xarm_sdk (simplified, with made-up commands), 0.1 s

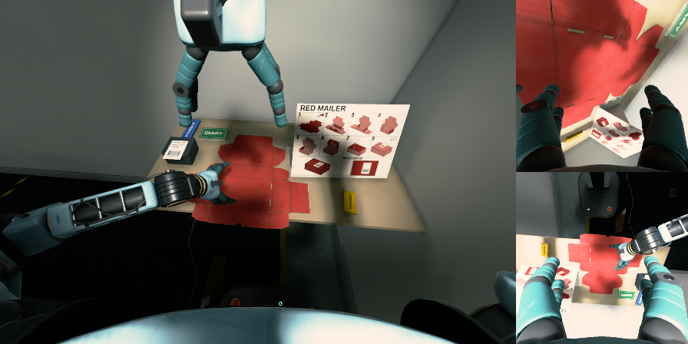R 347 35 478, 0 0 -100, 0 100 0, 112, tips 19 -66 131, 19 66 131, -19 66 131, -19 -66 131. L 462 115 123, 57 -35 -74, 82 18 55, 112, tips 19 66 131, 19 -66 131, -19 -66 131, -19 66 131. Base. Head 0 52. Camera 128 1 617, 61 0 -79, 0 -100 0
right.set_servo_cartesian([347.3, 35.4, 477.7, -179.9, -0.1, 180.0])
right.set_gripper_position(850)
right.move_thumb(18.6, -65.9, 131.2)
right.move_index(18.6, 65.7, 131.2)
right.move_middle(-18.6, 65.7, 131.2)
right.move_ring(-18.6, -65.7, 131.2)
left.set_servo_cartesian([462.5, 114.6, 123.2, 143.5, 23.0, 86.3])
left.set_gripper_position(850)
left.move_thumb(18.6, 66.0, 131.1)
left.move_index(18.6, -66.1, 131.1)
left.move_middle(-18.6, -66.1, 131.1)
left.move_ring(-18.6, 66.0, 131.1)
base.move(0.0, 0.0, 0.0)
head.move(0.1, 52.0)

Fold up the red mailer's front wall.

right.set_servo_cartesian([347.3, 35.6, 477.6, -179.9, -0.2, 180.0])
left.set_servo_cartesian([406.5, 119.4, 94.0, 156.7, 11.4, 85.2])
left.move_thumb(18.6, 66.1, 131.1)
left.move_index(18.6, -66.1, 131.0)
left.move_middle(-18.6, -66.1, 131.0)
left.move_ring(-18.6, 66.1, 131.0)
